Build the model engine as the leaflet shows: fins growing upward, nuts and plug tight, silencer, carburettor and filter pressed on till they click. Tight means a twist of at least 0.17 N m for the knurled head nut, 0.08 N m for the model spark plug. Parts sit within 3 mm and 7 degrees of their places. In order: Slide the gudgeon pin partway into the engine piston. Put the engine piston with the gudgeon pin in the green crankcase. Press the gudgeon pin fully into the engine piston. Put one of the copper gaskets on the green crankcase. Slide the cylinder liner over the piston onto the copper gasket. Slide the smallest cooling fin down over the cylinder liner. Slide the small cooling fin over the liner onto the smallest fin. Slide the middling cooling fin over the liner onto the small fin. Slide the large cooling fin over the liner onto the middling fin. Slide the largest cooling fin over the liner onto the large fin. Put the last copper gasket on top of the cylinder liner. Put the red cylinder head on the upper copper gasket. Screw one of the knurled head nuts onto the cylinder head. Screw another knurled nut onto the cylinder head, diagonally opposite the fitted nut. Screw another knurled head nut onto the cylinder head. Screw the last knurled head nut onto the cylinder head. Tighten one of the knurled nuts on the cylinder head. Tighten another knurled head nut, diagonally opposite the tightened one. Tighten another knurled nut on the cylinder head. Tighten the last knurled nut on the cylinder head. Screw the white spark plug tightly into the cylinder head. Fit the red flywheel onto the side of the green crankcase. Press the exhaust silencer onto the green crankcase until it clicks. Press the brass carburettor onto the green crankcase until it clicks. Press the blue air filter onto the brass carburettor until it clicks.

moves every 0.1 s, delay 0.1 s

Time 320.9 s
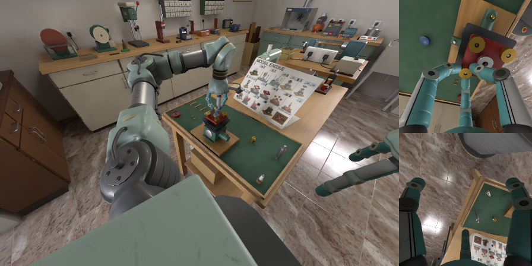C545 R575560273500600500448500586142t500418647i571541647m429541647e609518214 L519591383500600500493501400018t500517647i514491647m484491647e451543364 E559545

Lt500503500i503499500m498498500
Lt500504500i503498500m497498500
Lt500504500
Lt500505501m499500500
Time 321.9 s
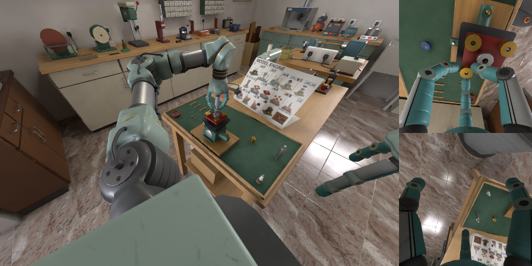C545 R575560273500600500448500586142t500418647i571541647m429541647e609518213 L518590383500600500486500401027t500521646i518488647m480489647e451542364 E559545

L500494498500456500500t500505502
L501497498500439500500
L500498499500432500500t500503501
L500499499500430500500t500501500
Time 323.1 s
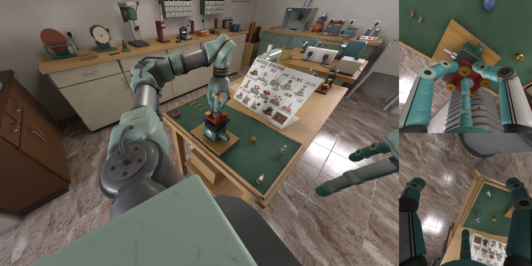C545 R575560273500600500448500586142t500418647i571541647m429541647e609518214 L519589383500600500588500548029t500523647i519488647m480489647e453546365 E559545

L499498499500430500500
L499499498500430500500
L499499498500430500500
L499498498500430500500
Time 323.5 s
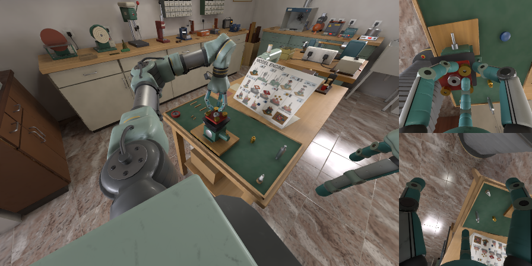C545 R575560273500600500448500586142t500418647i571541647m429541647e609518214 L519589383500600500526500597029t500523647i519488647m480489647e453547365 E559545

L499498499500429500500
L499498499500429500500
L500499498500430500500
L500498498500430500500
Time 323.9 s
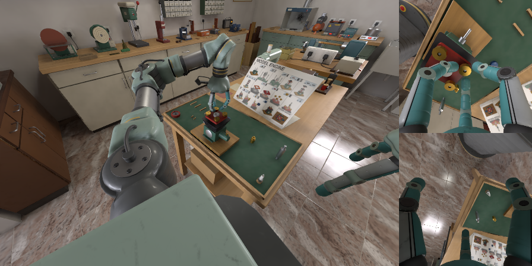C545 R575560273500600500448500586142t500418647i571541647m429541647e609518214 L518589384500600500456500590029t500523647i519488647m480489647e453548365 E559545

L500498498500430500500
L499498498500430500500
L499499498500430500500
L500499498500430500500
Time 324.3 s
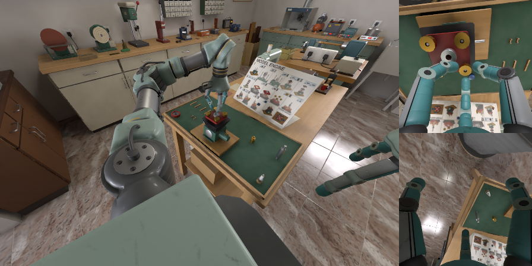C545 R575560273500600500448500586142t500418647i571541647m429541647e609518214 L518589383500600500405500530029t500523647i519488647m480489647e453550365 E559545

L500498498500430500500
L500498498500430500500
L499498498500433500500
L499499498500452500500
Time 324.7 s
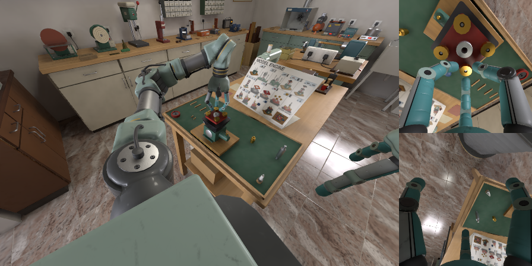C545 R575560273500600500448500586142t500418647i571541647m429541647e609518214 L518589383500600500412500452029t500523647i519488647m480489647e454553365 E559545

hold
hold
L500498499
hold
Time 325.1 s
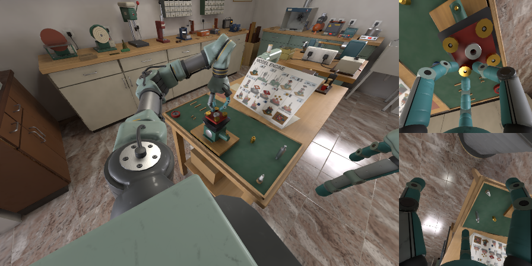C545 R575560273500600500448500586142t500418647i571541647m429541647e609518214 L518589383500600500432500427029t500523647i519488647m480489647e455554365 E559545

hold
L500501499
L500504499t500496500i496503500m504502500
L500504499t500495500i495503500m505502500
Lt500495500i495503500m505502500
Lt500499500i495503500m505503500
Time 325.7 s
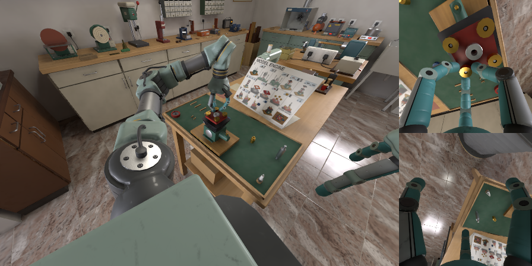C545 R575560273500600500448500586142t500418647i571541647m429541647e609518214 L519590383500600500432500427022t500519647i516490647m483491647e455555365 E559545

Lt500498499i496502498m504502498
Lt500494497i491505495m509505495
Lt500489495i487508492m513507492
Lt500488495i486509492m514508492
L500499498500503499500t500489495
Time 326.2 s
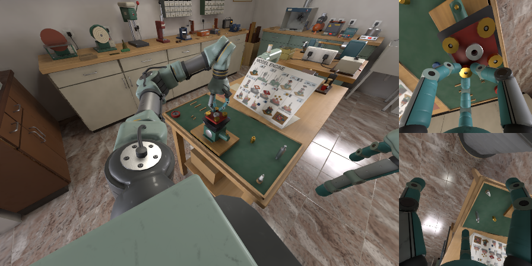C545 R575560273500600500448500586142t500418647i571541647m429541647e609518214 L518590383500600500432500427019t500518646i514491647m485492647e455555365 E559545

L500498499500522499500
L500498499500544500500
L500498499501561500500
L500498499501568500500
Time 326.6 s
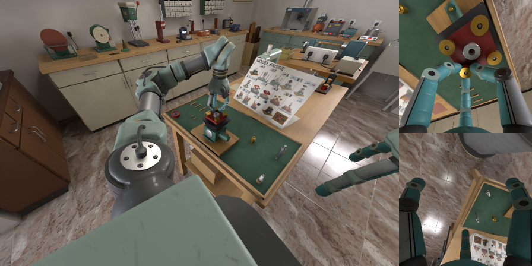C545 R575560273500600500448500586142t500418647i571541647m429541647e609518214 L519590383500600500419500442018t500518646i514492647m485492646e455554365 E559545

L500498499501569500500
L500498500500570500500
L500498500500570500500
L500498500500570500500
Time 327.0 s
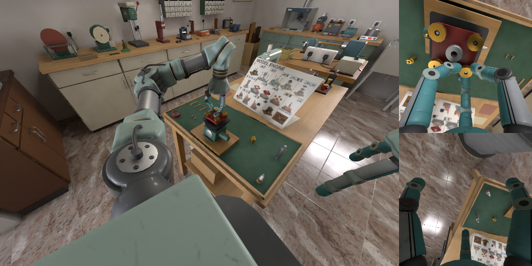C545 R575560273500600500448500586142t500418647i571541647m429541647e609518214 L519590383500600500404500527018t500518646i515492647m485492646e454551365 E559545

L500498500501570500500
L500499500501570500500
L501498500501570499500
L501498500501570499500
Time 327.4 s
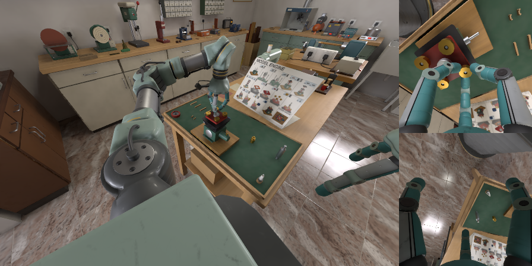C545 R575560273500600500448500586142t500418647i571541647m429541647e609518214 L519590384500600500444500583018t500517646i515491647m486491646e453550365 E559545

L501498500501570500500
L501498500501570500500
L501498499501570500500
L501498499500570500500
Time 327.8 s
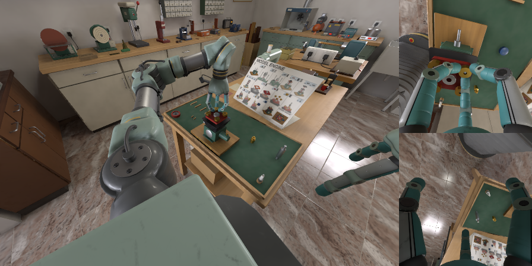C545 R575560273500600500448500586142t500418647i571541647m429541647e609518214 L519590384500600500521500598018t500517646i515491647m486491646e453549365 E559545

L501498499501570500500
L501498499501570500500
L501498499501570499500
L501498498500570500500
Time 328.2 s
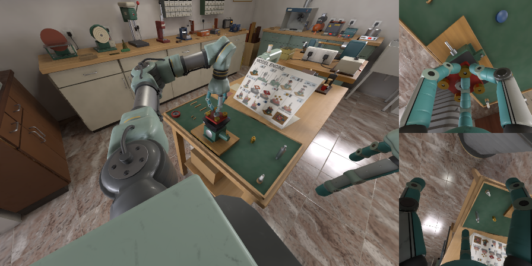C545 R575560273500600500448500586142t500418647i571541647m429541647e609518214 L519590384500600500585500552018t500516646i514490647m485492646e453547365 E559545

L501498499500570500500
L501498498501570500500t500491496i487512491
L501498498500570500500e502493500
L500498498501571500500i488513492m516505493
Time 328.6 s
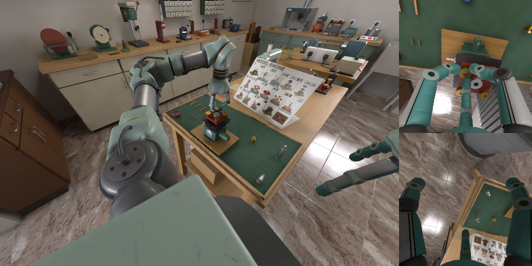C545 R575560273500600500448500586142t500418647i571541647m429541647e609518214 L519591383500600500597500475018t500516646i513489646m483493646e453546365 E559545

L500497498500571500500i489513492m518503492
L500498498500570500500
L500498498500570500500i490513493m518502492
L500498498500566500500t500493497i492509495m514501495
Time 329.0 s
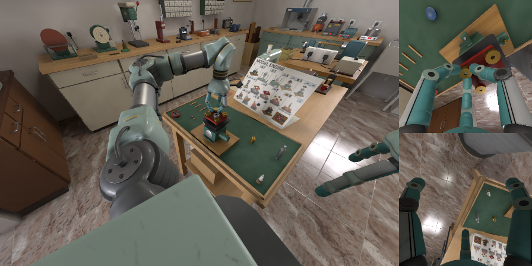C545 R575561273500600500448500586142t500418647i571541647m429541647e609518214 L519591383500600500539500408018t500516646i512490646m482494646e452544364 E559545

L499497498500548500500t500498499i498503499m505500499
L499498499500526500500t500501500i501500500m499500500
Lt500502500i503500500m498498500
Lt500503500i504500500m498497500
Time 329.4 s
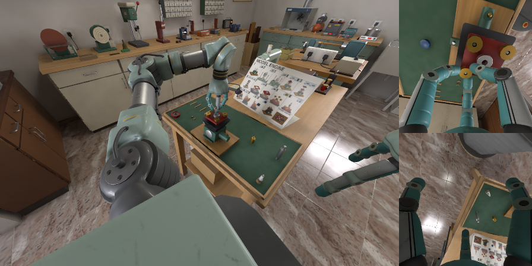C545 R575561273500600500448500586142t500418647i571541647m429541647e609518214 L519591383500600500489500401021t500518646i513488646m480495647e452543364 E559545

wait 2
L499498498t500502500
Lt500502500
L499495498t500503501
L500492498t500503501
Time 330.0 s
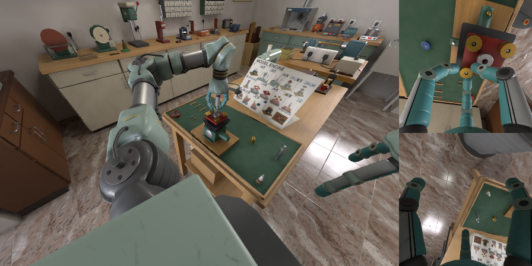C545 R575561273500600500448500586142t500418647i571541647m429541647e609518214 L519591383500600500488500401025t500519645i516488646m479492647e452543364 E559545

L500492498
Lt500501500i501499500
Li502500500m501498500
Li503501500m501497500
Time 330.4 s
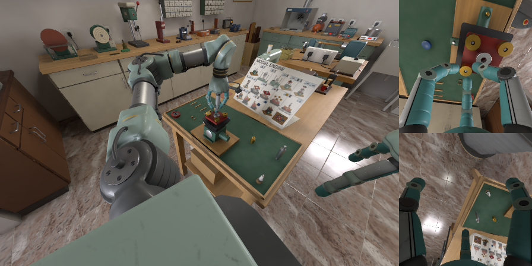C545 R575561273500600500448500586142t500418647i571541647m429541647e609518214 L519589383500600500488500401027t500522646i516487646m479492647e452543364 E559545

hold
Lt500500501
L500495498t500501501i502500500m500499500
L500491498
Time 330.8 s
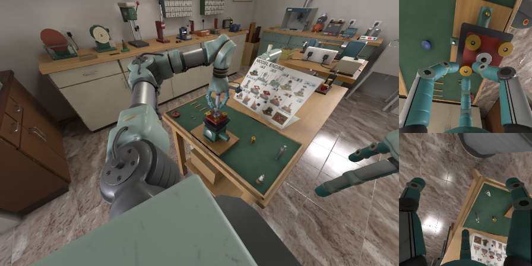C545 R575561273500600500448500586142t500418647i571541647m429541647e609518214 L519589383500600500488500401029t500522647i519488646m480489647e452543364 E559545

L500488498500493500500t500501500
L501490497500483500500
L501493497500470500500
L502495496500460500500
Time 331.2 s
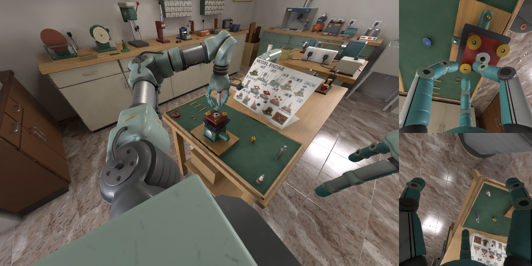C545 R575561273500600500448500586142t500418647i571541647m429541647e609518214 L519586383500600500499500400030t500523647i520488646m480489647e452542364 E559545

L502496496500453500500
L502496495500450500500
L502496495500449500500
L502496495500449500500
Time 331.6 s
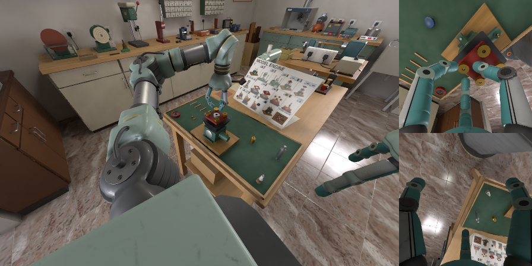C545 R575561273500600500448500586142t500418647i571541647m429541647e609518214 L520585382500600500556500417030t500523647i520488646m480489647e453543365 E559545

L503496495501449500500
L503496495501449500500
L503496495500448500500
L502496495500448500500
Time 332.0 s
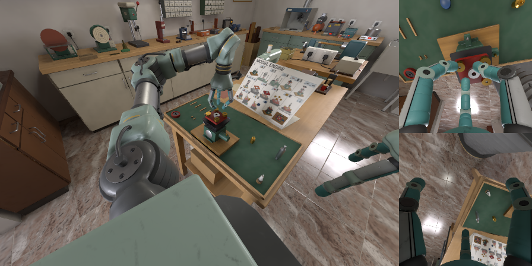C545 R575561273500600500448500586142t500418647i571541647m429541647e609518214 L521585381500600500590500456030t500523647i520488646m480489647e454543365 E559545

L502496495500448499500
L502496495500449500500e505501501
L503496495500449500500e506499501
L503496495500449500500
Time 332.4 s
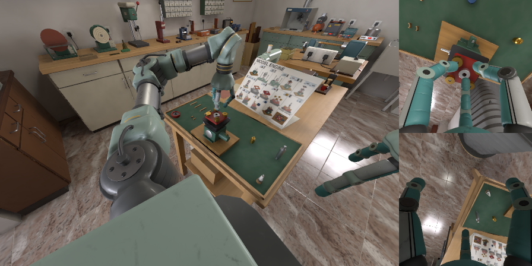C545 R575560273500600500448500586142t500418647i571541647m429541647e609518214 L522584380500600500599500514030t500523647i520488646m480489647e455544365 E559545

L503497495500449500500
L503497495500449500500
L502498495500449500500
L503498495500449500500
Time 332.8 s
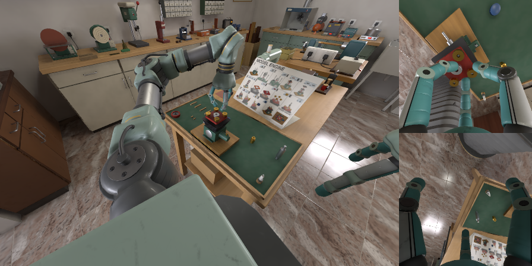C545 R575560273500600500448500586142t500418647i571541647m429541647e609518214 L523583378500600500569500572030t500523647i520488646m480489647e457545365 E559545

L502500495500448500500
L503500495500448500500
L502500495500448500500
L503500495500449500500
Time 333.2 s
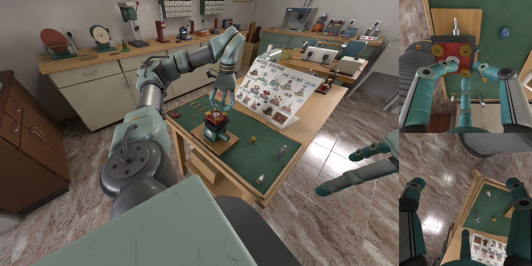C545 R575560273500600500448500586142t500418647i571541647m429541647e609518214 L524583377500600500523500597030t500523647i520488646m480489647e458546366 E559545

L503500495500449500500
L503501495500449500500e506503501
L502501495500449500500
L502501495500449500500
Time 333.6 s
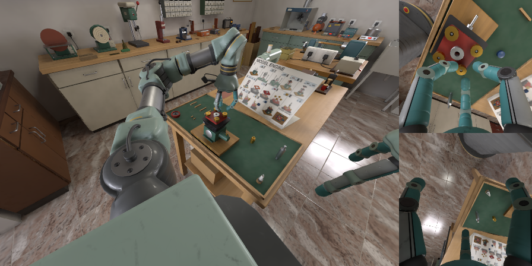C545 R575560273500600500448500586142t500418647i571541647m429541647e609518214 L525584376500600500458500591030t500523647i520488646m480489647e459548366 E559545

L502500495500449499500e505503501
L503501495500449500500e505503501
L503500495500449500500e503500500
L503501495500448500500e505502501
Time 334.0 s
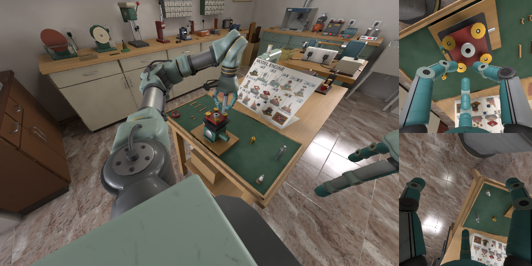C545 R575561273500600500448500586142t500418647i571541647m429541647e609518214 L526585375500600500419500558030t500523647i520488646m480489647e460550366 E559545

L502501495500448500500e505503501
L502500495500449500500e504500500
L502500495500454500500
L502500496500462500500
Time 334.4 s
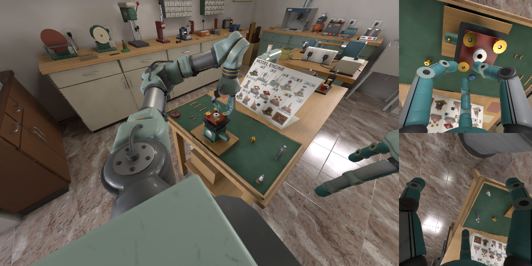C545 R575561273500600500448500586142t500418647i571541647m429541647e609518214 L527586374500600500400500503030t500523647i520488646m480489647e461550366 E559545

L501499496500473500500
L500499497500485500500
hold
hold
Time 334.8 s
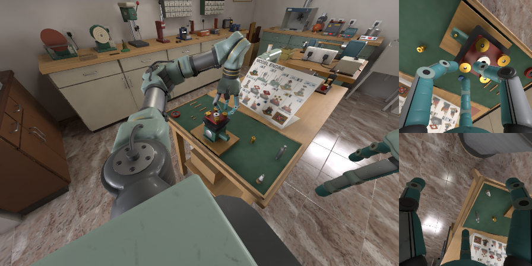C545 R575560273500600500448500586142t500418647i571541647m429541647e609518214 L527586373500600500404500472030t500523647i520488646m480489647e461550366 E559545

hold
L500503499
L500508499
L500512499
L499512499
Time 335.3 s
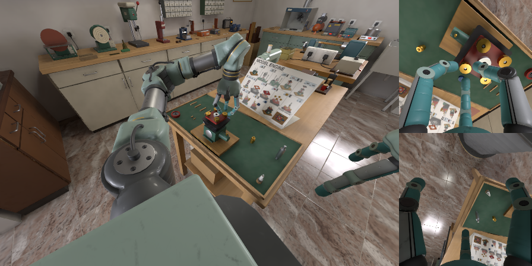C545 R575560273500600500448500586142t500418647i571541647m429541647e609518214 L527588373500600500404500472030t500523647i520488646m480489647e461551366 E559545

L499508499500500499500
hold
Lt500497501i496502500m505503500
hold
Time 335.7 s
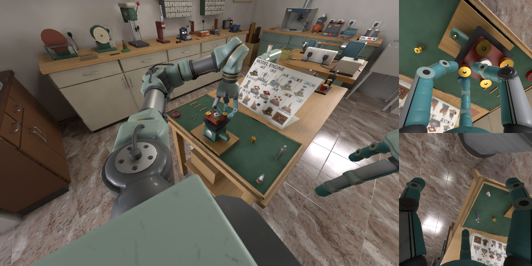C545 R575560274500600500448500586142t500418647i571541647m429541647e609518214 L527589374500600500404500472029t500522646i520488646m480489647e461552367 E559545

Lt500497501i496502500m505503500
Lt500496500i496502500m501500499
Li496502500m501500499
Lt500495500i500500499
Li500500499
